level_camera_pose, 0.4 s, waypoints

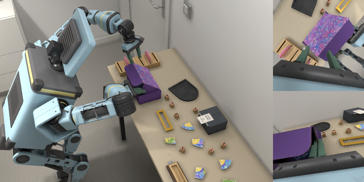R -15 1355 1320, 89 32 33, 36 -3 -93, 2. L -54 1255 1487, 23 96 -17, -69 4 -72, 58. Base. Camera 1455, -3 72 70, 100 4 0
R496839580589532533536497407002 L487814622523596483431504428058 B500500500

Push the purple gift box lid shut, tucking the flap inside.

R496839580589532533536498407004 L492818610488599488411484458105
